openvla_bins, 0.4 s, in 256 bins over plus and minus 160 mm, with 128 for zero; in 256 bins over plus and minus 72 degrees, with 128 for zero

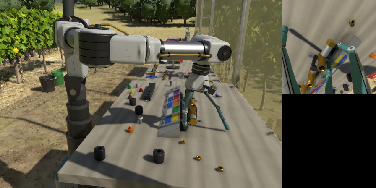R 177 118 832, -12 93 33, -98 -17 12, 97, tips 0 -137 177, 12 7 201, -11 6 201. Base. Camera 387, 0 -95 -31

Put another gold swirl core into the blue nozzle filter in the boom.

128 122 127 128 128 128 119 128 128 128 128 128 128 129 129 128 128 128 128
